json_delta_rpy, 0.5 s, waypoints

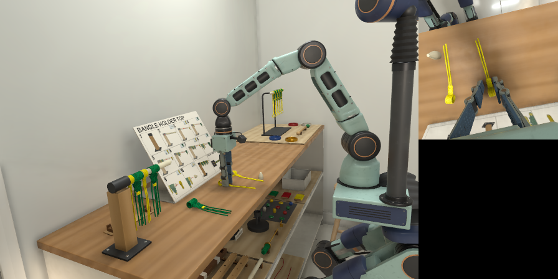R 476 188 26, -1 0 -100, -6 100 0, 27. Base. Camera -22 1160 423, 49 -85 -21, -87 -49 -8

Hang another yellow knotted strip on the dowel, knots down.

{"arm": {"position": {"x": 0.0, "y": 0.5, "z": -3.9}, "rotation": {"roll": 0.1, "pitch": -0.1, "yaw": 0.5}, "grip": 0.00}, "base": {"forward": 0.0, "left": 0.8, "turn_left": 0.0}}
